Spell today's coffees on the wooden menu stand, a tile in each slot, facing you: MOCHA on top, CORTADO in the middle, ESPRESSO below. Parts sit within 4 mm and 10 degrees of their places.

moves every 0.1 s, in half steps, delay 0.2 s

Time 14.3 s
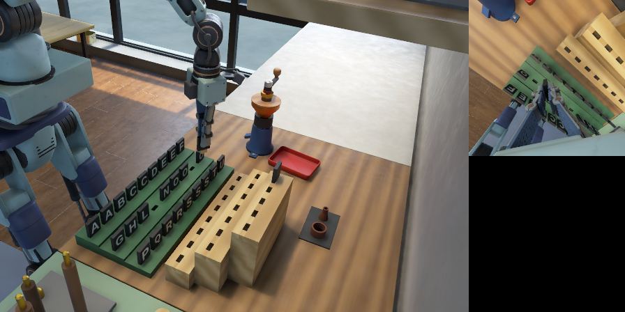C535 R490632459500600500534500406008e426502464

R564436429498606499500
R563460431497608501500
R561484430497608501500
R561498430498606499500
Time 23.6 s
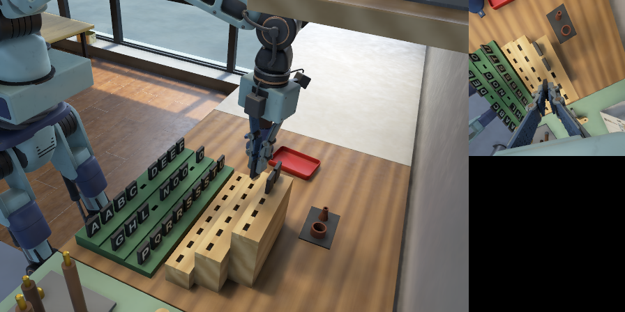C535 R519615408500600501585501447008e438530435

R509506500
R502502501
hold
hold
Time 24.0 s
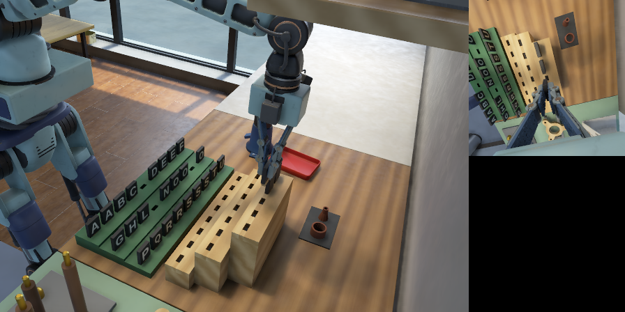C535 R522616407500600500591500458008e440534436

R500518500
R500536500
R500550500
R500554500
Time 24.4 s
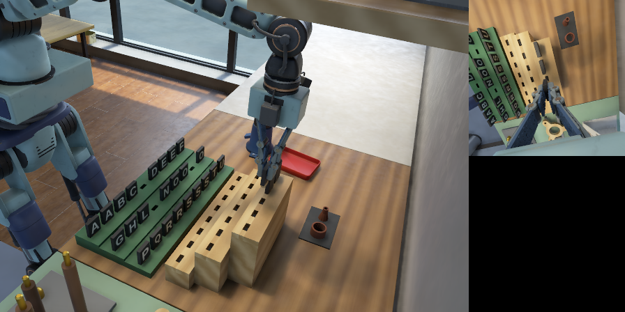C535 R522621407500600500591501458008e440535435

R501546498
R500534500
R500522500
R500516500
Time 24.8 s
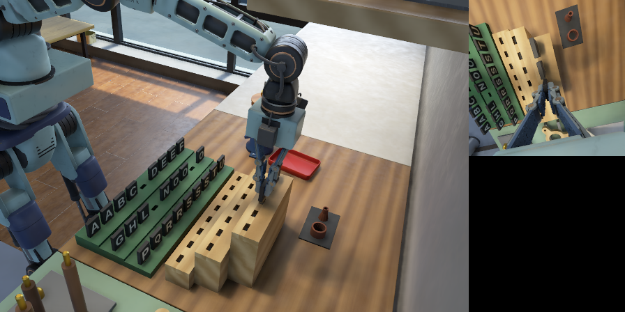C535 R522630407500600500591500458008e441539434

R498510499
hold
hold
R500506500500500500514
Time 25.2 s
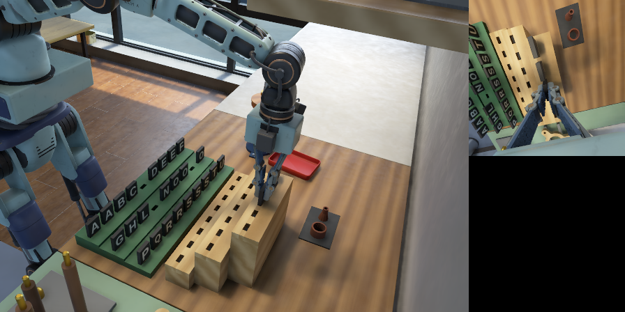C535 R522631407500600500591500458008e441539434

hold
hold
hold
hold
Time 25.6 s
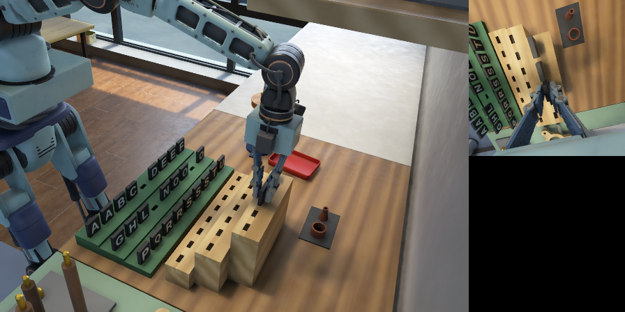C535 R522632407500600500591500458022e441539434

hold
R500494500
R500486500
R500470500
R500454500
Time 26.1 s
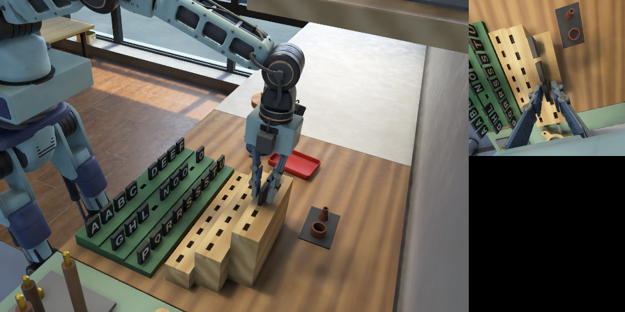C535 R522631407500600500591500458022e441538434

R491452500
R476464499
R450484497e457446483
R420502500e436430480
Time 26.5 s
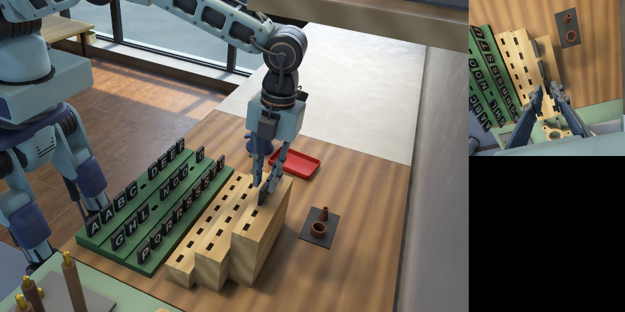C535 R520623407500600500591500458022e438532434

R393520500
R378534502
R372546501
R372550501
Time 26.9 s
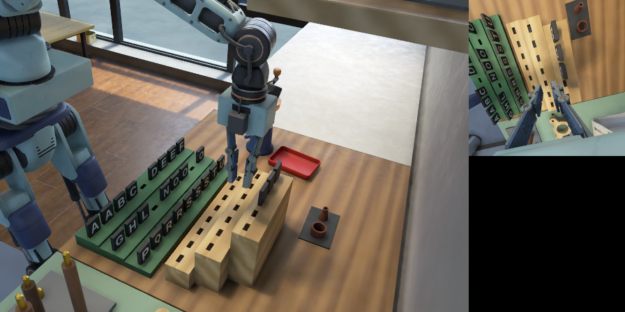C535 R502624407501600499591499458022e423516431

R369552502
R369552502
R375552500
R384550500
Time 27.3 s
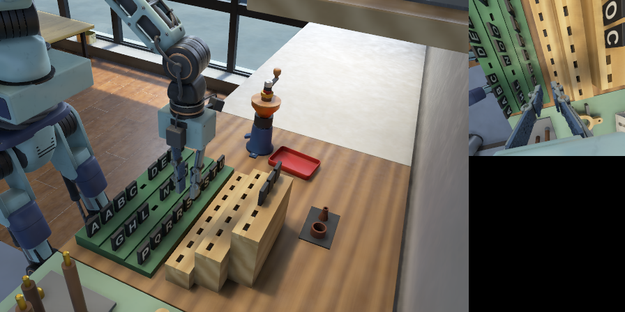C535 R474635407501600499591499458022e409507430

R407550503
R439548501
R466540501
R487528500
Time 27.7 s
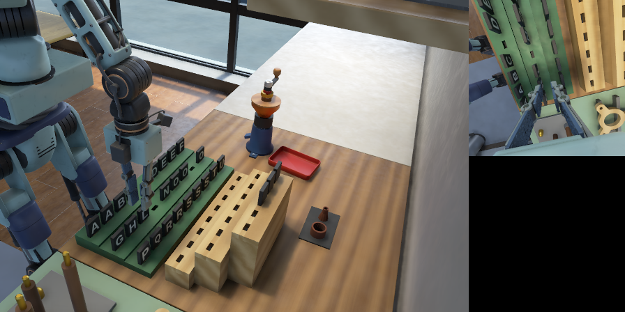C535 R451646408501600500591499458022e404506428

R498516499
hold
R500500500500502500500
hold
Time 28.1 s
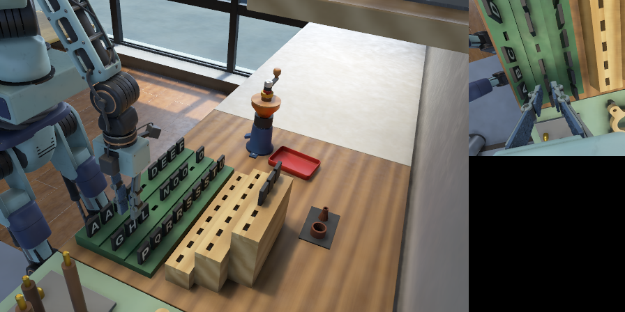C535 R449652408500600500591500458022e405508426

hold
R502514501
R502530501
R500540500
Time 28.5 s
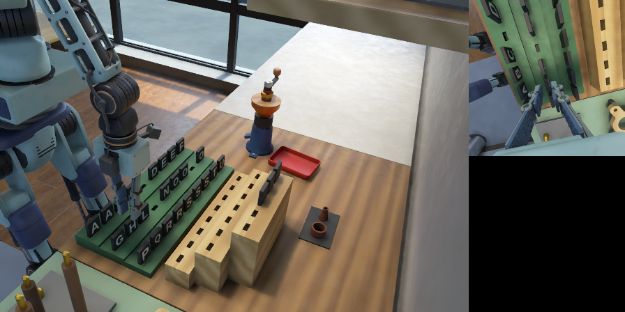C535 R449652408500600500590500457022e406508426

R500540500
R500528500
R500516500500502500478
hold
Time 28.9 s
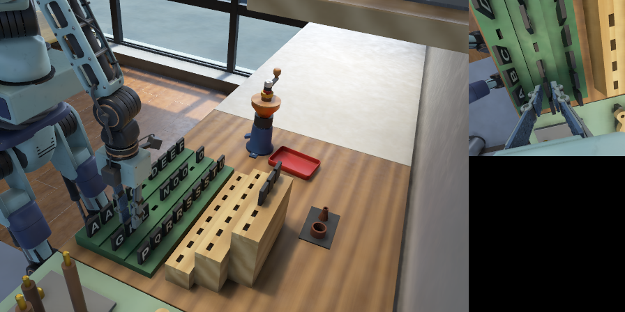C535 R449660408500600500590500457022e410513423

R500504500
hold
hold
R500488500
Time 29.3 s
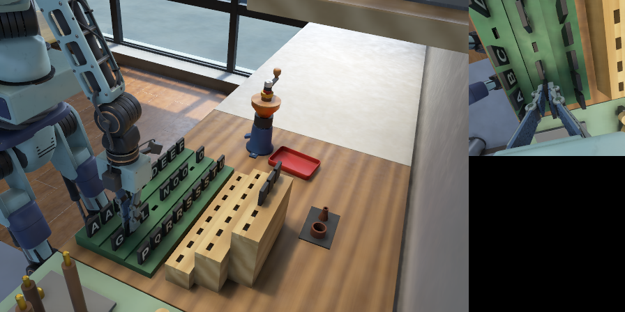C535 R449661408500600500590500456008e411514423

R503472499500502500500
R510444498500516500500
R524422496500538500500
R543410494499568502500
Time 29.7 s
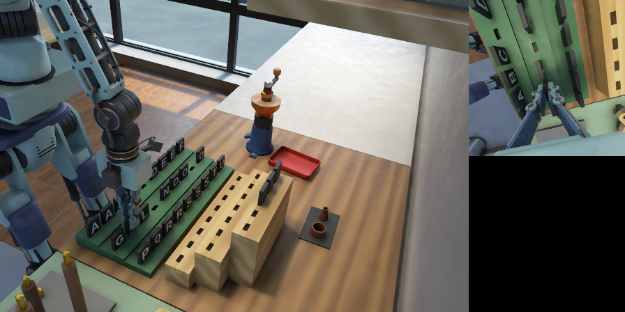C535 R450655408500600500588500452008e408510425

R565408490499592502500
R580406488500602500500
R587406487500606500500
R587408487500608500500
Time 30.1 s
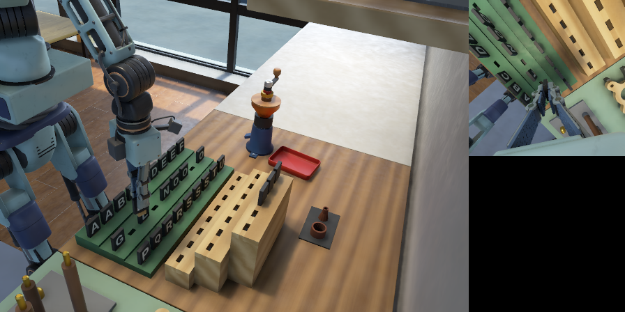C535 R460637406500600500551500414008e409502437

R587418487500606500500
R588438485500606500500
R588462485500606500500
R588484485499608502500
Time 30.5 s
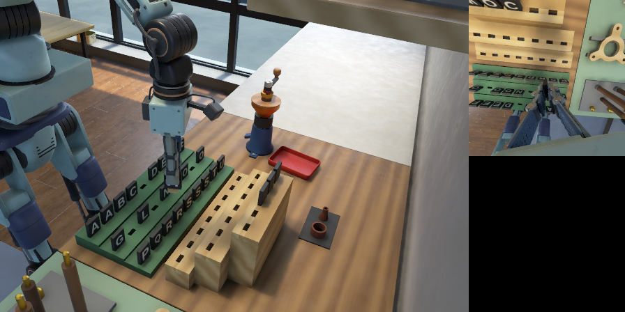C535 R481617403500600500465500406008e417503444

R588498485499608502500
R588504485498608499500
R586502485498608499500
R580500486498606499500
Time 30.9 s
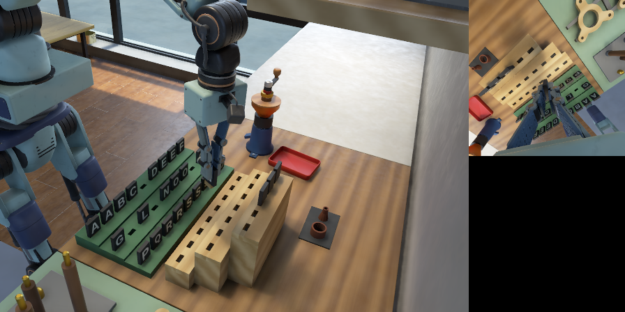C535 R500615400499600501408499461008e432515445

R575502488498602499500
R554504491498578499500
R534504495498554499500
R515504496499528497500
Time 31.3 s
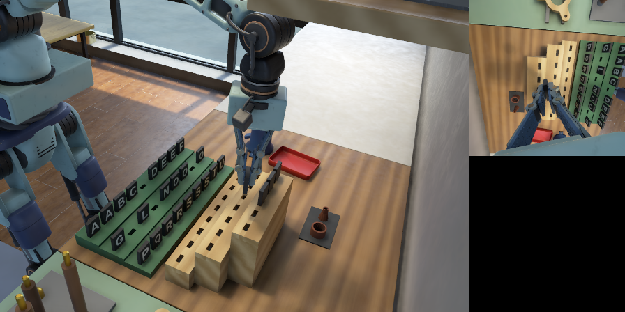C535 R515615397499600500405499531008e443531445

R504504500
R500502500
hold
hold
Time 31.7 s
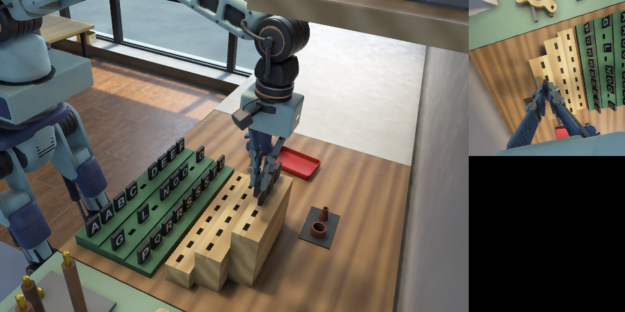C535 R517616397500600500409500542008e444533445

R499518497
R497536496
R496550498
R498552499
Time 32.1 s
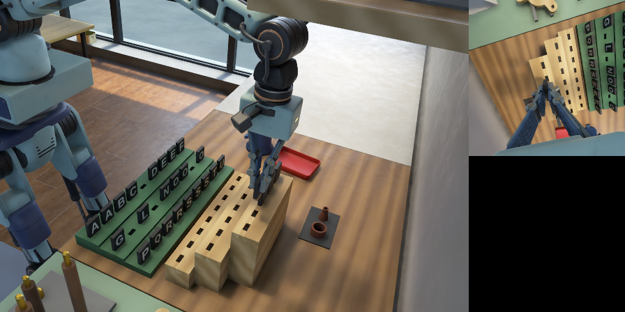C535 R517620397500600500409500542008e445535444

R500546500
R500534500
R500524500
R500518500
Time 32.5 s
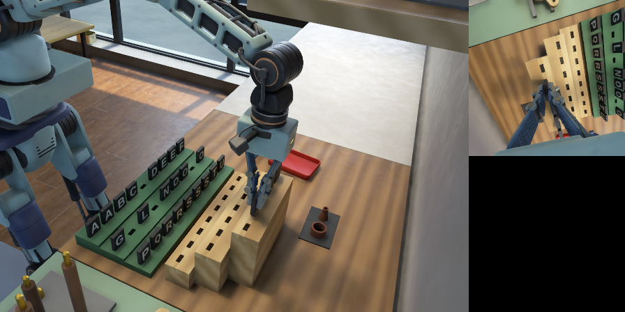C535 R517630397500600500409500542008e446538444

hold
hold
R498508499499500502514
hold
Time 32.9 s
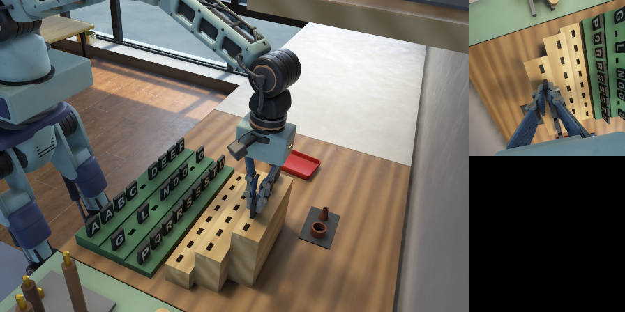C535 R517631397500600500409500542008e446538444

R499508497502500501500
hold
R500496500
R501490503
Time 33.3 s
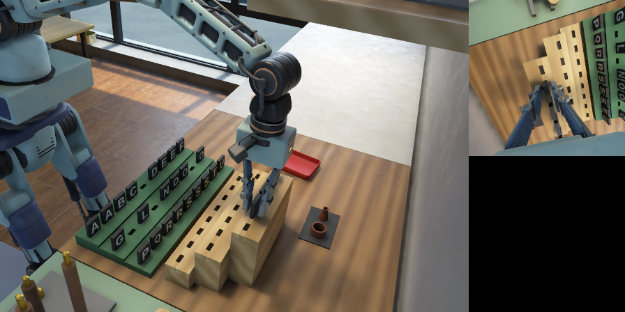C535 R517632396500600500409500542022e447539444

R502478501
R500462500
R496452500
R484458501
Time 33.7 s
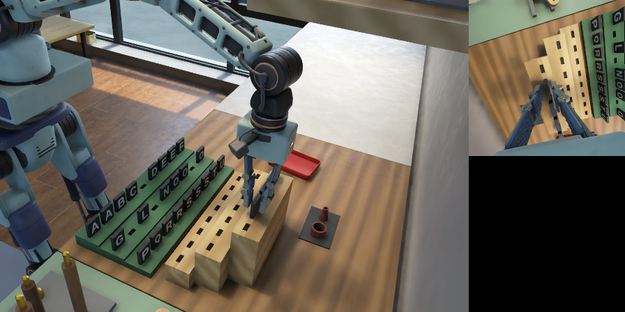C535 R517627397500600500409500542022e446537444

R465472503
R433492505
R403508507
R382524508
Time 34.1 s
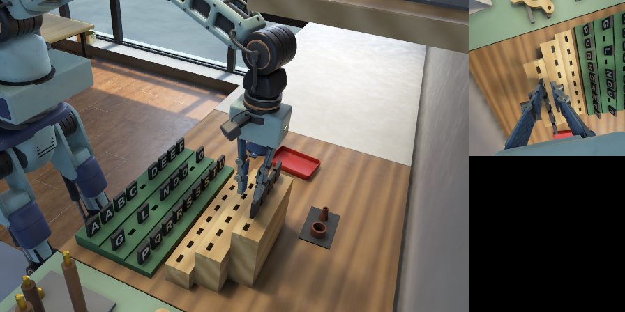C535 R506622397500600500409500542022e441526447

R374534511
R369542511
R368544510
R368544510
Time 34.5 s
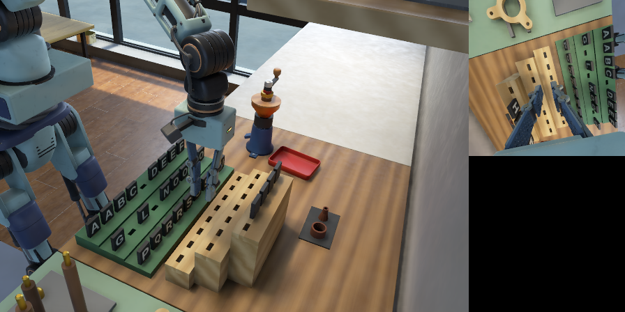C535 R482628399501600500409501542022e429509450

R369544513501502503500
R369544511
R370544509
R377544510
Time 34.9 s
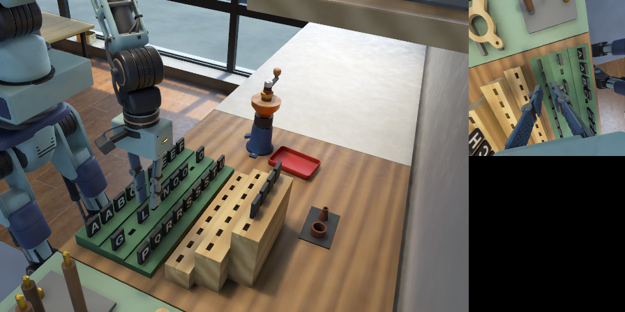C535 R450639402500600500410500543022e419502448

R392542511
R423540507
R452538503
R477530502
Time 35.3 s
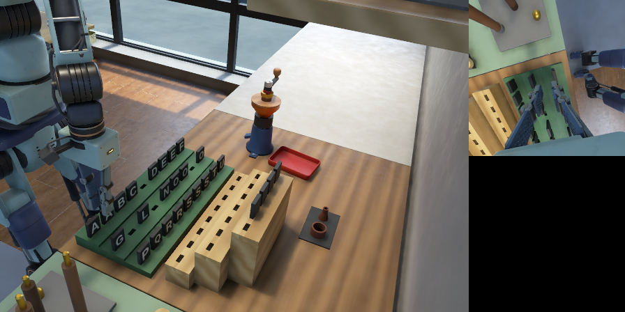C535 R431647404500600500410500543022e411500442

R495518502
R500508500
hold
hold
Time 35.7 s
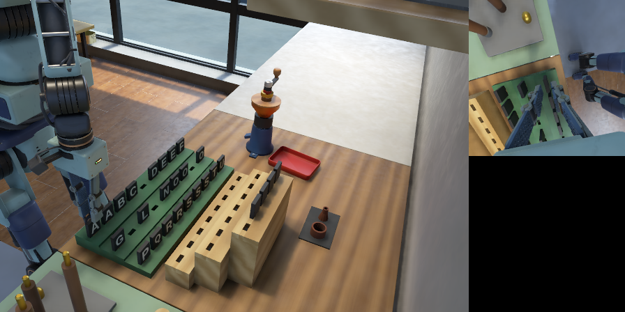C535 R428652404500600500409500543022e412503439

hold
R500514500
R498526499
R498534499
R500534500
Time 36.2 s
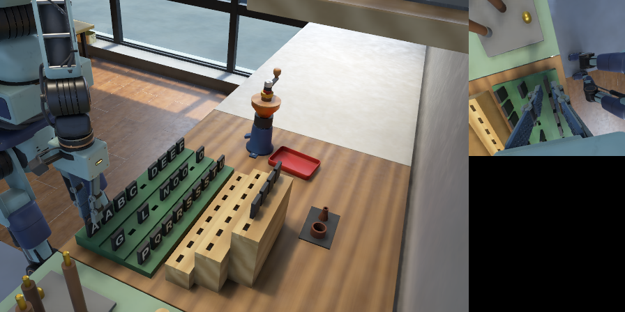C535 R428654404499600500410499543022e413505437

R500526500
R500514500498500499478
R500506500
R500504500
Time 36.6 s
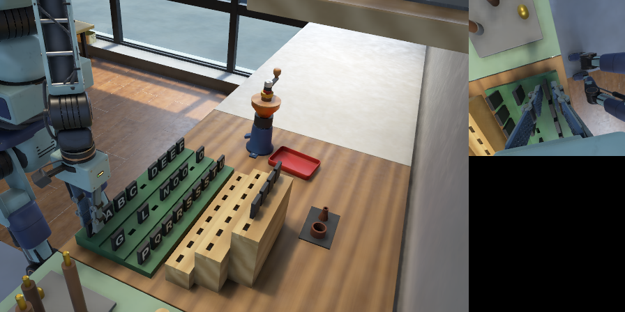C535 R428660404500600500410500543020e415508433

hold
hold
R500496500
R500486500
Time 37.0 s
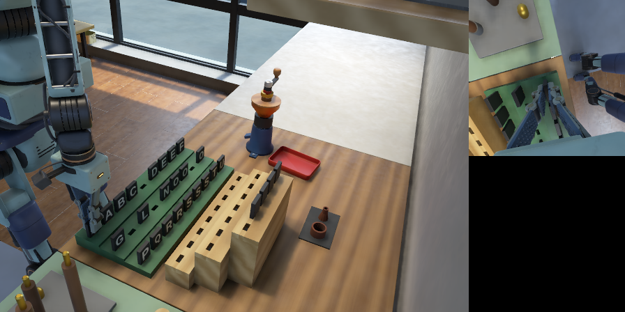C535 R428660404500600500410500543008e415508433

R499472502
R502460501500496500500
R513454497500482500500
R529452495502462501500e482476522
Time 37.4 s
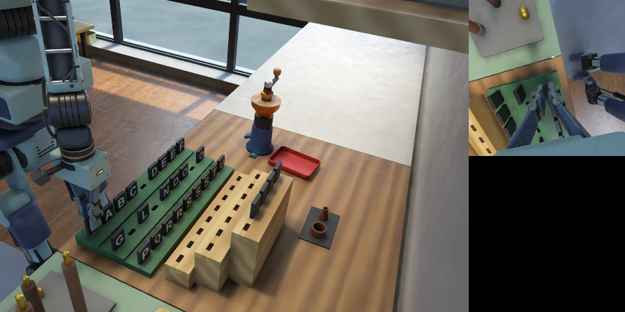C535 R428655404500600499409500542008e413504437

R556452490502432501500
R580452484500408500500
R597452481500396500500
R605452481501394498500
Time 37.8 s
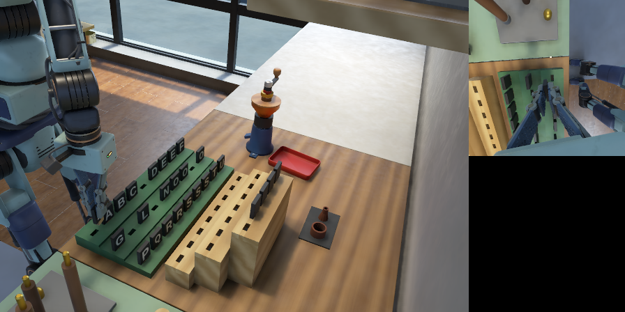C535 R437645402500600500400500505008e411501441

R608452480501394498500
R606452479501392498500
R606452479501392498500
R606454479501394498500
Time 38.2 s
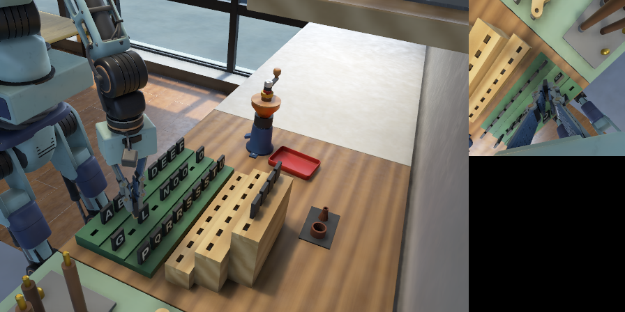C535 R459635398499600500427500431008e412504437

R606454479501394498500
R608452480499394497500
R608452480499394497500
R606458479499394497500
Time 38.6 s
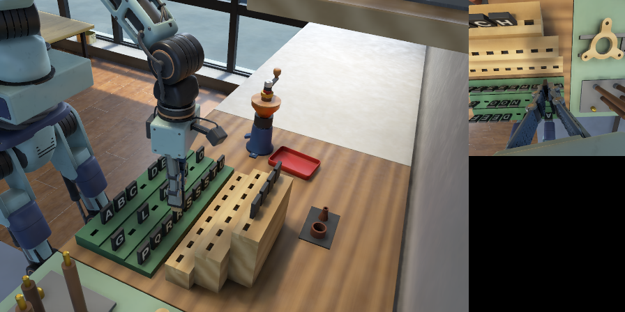C535 R486623393499600500510500400008e418512431

R602468479501392498500
R591482483501398498500
R566496488500422496500
R541502494499448497500
